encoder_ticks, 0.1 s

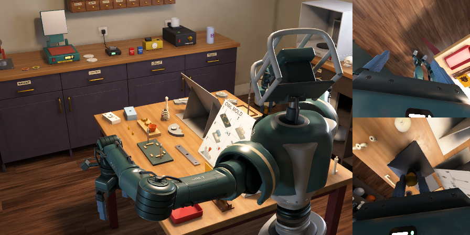R joints 82 74 -79 62 -94 91 35, 439 -610 205, 0 -1 -100, 73 68 -1, 29. L joints -19 105 20 109 103 -86 38, 379 426 266, 0 0 -100, 26 -97 0, 110. Torso joints 502. Base. Camera -427 1039 1053, 60 -67 -44, -75 -66 -1
2980,2895,1145,2754,978,3089,2441,29,1829,3241,2277,3285,3224,1074,2484,110,502,0,0,2048

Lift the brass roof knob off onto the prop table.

2991,2894,1130,2754,979,3089,2153,0,1828,3241,2277,3285,3224,1074,2484,110,502,0,0,2048
